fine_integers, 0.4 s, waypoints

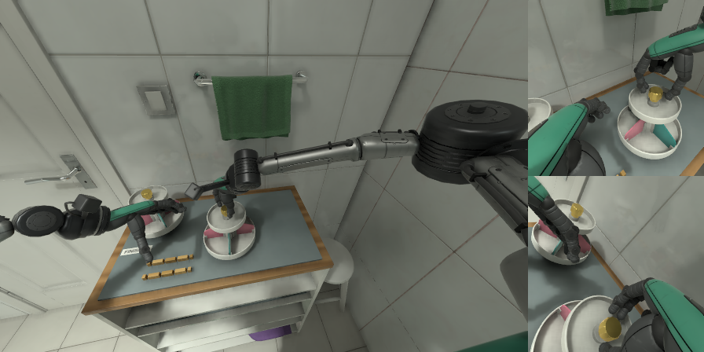R 487 28 169, 1 4 -100, 92 40 2, 38, tips 15 20 124, 24 73 125, 6 73 125, -10 40 66, -21 39 59. L 431 172 163, -17 -54 -82, -95 31 0, 96, tips 15 28 114, 21 -120 114, 4 -122 116, -13 -122 112, -28 -118 91. Base. Camera 113 -16 555, 79 -15 -60, -17 -98 1
48659,2765,16871,-17152,-26157,-568,3839,1529,1999,12410,2366,7333,12533,650,7344,12511,-983,4037,6573,-2149,3880,5908,43100,17206,16309,15308,-21123,4847,9600,1528,2758,11397,2102,-12039,11437,403,-12165,11580,-1279,-12191,11188,-2841,-11797,9147,0,0,0

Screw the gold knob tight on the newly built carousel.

48942,2857,17024,-7887,-30265,-462,3848,1538,2007,12412,2393,7375,12534,652,7402,12536,-989,3992,6557,-2089,3860,5937,43119,17253,16295,15306,-21120,4845,9600,1520,2780,11382,2105,-12044,11432,407,-12169,11574,-1274,-12209,11179,-2816,-11815,9143,-6,8,1
